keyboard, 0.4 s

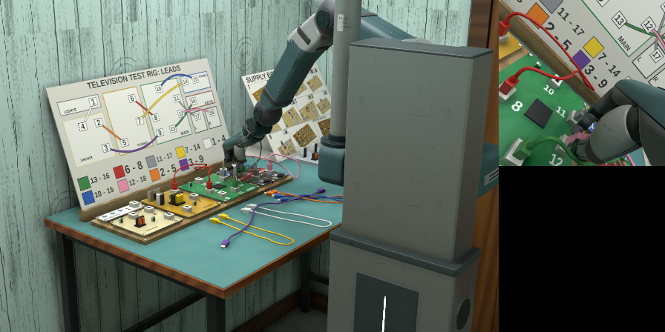R -39 642 1907, 1 99 11, -71 -7 70, 1, tips 12 36 125, 17 59 127, 7 45 63. Base. Camera 698, 0 31 95, 100 0 0

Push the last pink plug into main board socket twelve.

> d2 f2 s1 i1 q1 x1
